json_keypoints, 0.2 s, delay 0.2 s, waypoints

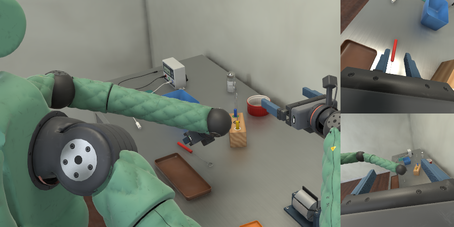R 537 -511 420, 66 74 -7, 74 -67 -4, 110. L 826 -129 65, 45 62 -64, 85 -52 8, 35. Camera -671 -771 1090, 79 37 -49, 39 -92 -8
{"right": {"points": [457.2, -600.0, 428.2, 488.7, -467.4, 422.5, 585.3, -554.2, 417.0]}, "left": {"points": [772.1, -203.5, 142.1, 849.3, -143.0, 67.6, 802.2, -114.1, 62.9]}}

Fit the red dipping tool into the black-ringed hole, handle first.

{"right": {"points": [457.5, -600.1, 428.0, 489.0, -467.4, 422.2, 585.6, -554.2, 416.9]}, "left": {"points": [775.3, -207.0, 133.0, 849.4, -140.9, 60.1, 802.3, -111.6, 59.8]}}
